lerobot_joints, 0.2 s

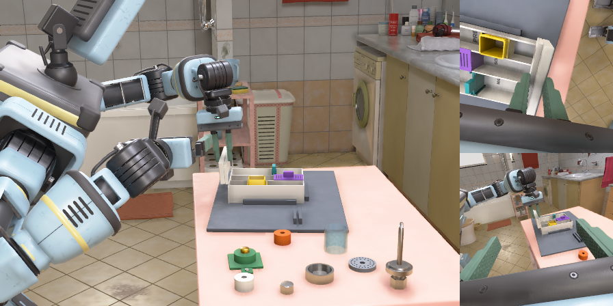R joints -6 67 59 133 -30 53 -55, 353 -285 283, 35 93 -7, 93 -35 9, 110. L joints 121 37 -78 107 -89 99 -33, 497 149 121, 8 -4 -100, -97 22 -8, 20. Torso joints 369. Base. Camera 286 -1466 603, 13 95 -28, 99 -15 -2
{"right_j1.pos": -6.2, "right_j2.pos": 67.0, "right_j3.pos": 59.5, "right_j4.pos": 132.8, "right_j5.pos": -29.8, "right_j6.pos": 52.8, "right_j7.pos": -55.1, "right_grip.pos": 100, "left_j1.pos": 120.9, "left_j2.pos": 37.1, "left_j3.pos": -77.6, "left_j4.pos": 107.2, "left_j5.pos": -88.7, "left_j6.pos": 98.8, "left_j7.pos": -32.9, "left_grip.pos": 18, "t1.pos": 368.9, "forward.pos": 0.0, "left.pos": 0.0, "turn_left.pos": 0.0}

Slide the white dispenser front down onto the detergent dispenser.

{"right_j1.pos": -6.2, "right_j2.pos": 67.0, "right_j3.pos": 59.4, "right_j4.pos": 132.8, "right_j5.pos": -29.8, "right_j6.pos": 52.9, "right_j7.pos": -55.2, "right_grip.pos": 100, "left_j1.pos": 120.4, "left_j2.pos": 37.0, "left_j3.pos": -77.8, "left_j4.pos": 106.8, "left_j5.pos": -89.2, "left_j6.pos": 98.5, "left_j7.pos": -34.2, "left_grip.pos": 9, "t1.pos": 368.9, "forward.pos": -0.1, "left.pos": 0.0, "turn_left.pos": 0.0}
